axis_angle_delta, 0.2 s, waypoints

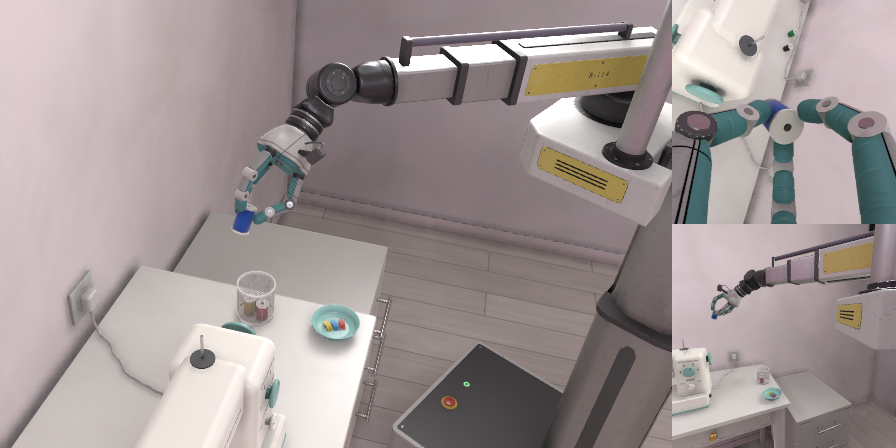R 345 748 1226, -4 80 -60, 85 34 41, 26, tips 0 -21 147, 18 10 146, -18 10 146. Camera -318 1401 1893, 48 -65 -59, -76 -64 8

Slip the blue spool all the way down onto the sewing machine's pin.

position: -1.4 3.4 -0.1; rotation: -0.22 0.31 -0.92 2.0; gripper: 1.0; thumb: 0.0 1.0 -0.4; index: -1.0 -0.7 -0.4; middle: 1.1 -0.7 -0.5
